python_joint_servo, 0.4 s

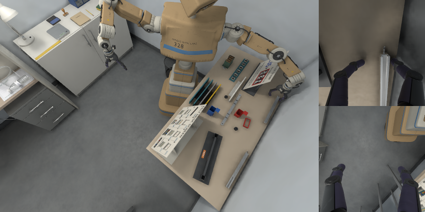R joints -14 130 10 107 -69 34 32, 316 -487 283, 0 0 -100, 0 100 0, 126, tips 0 -74 146, 0 74 147. L joints 69 75 -124 31 -46 41 -50, 177 761 17, 0 1 -100, 42 91 1, 63, tips 0 54 146, 0 -25 147. Torso joints 481. Base. Camera 934 25 1149, -39 -14 -91, -22 97 -5
right.servo_j([-0.239, 2.271, 0.174, 1.862, -1.196, 0.593, 0.566])
right.gripper.move(0.126)
right.move_thumb(0.000, -0.074, 0.146)
right.move_index(0.000, 0.074, 0.147)
left.servo_j([1.197, 1.312, -2.169, 0.549, -0.806, 0.711, -0.866])
left.gripper.move(0.063)
left.move_thumb(0.000, 0.054, 0.146)
left.move_index(0.000, -0.025, 0.147)
torso.move(0.481)
base.move(0.000, 0.000, 0.000)

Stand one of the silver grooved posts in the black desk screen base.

left.servo_j([1.188, 1.309, -2.167, 0.537, -0.796, 0.717, -0.855])
left.gripper.move(0.056)
left.move_index(0.000, -0.017, 0.147)
